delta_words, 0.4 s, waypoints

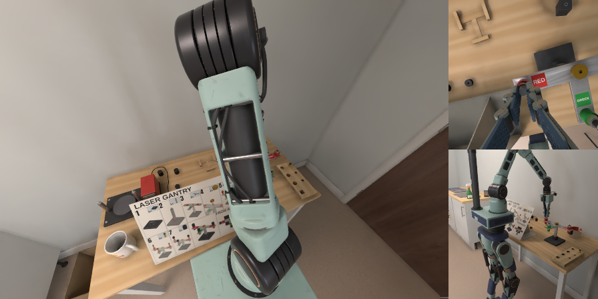R 84 572 482, -5 99 10, 93 0 38, 12. Base. Camera 785, 0 71 70, 100 0 0

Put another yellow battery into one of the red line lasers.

R right 0 open 14
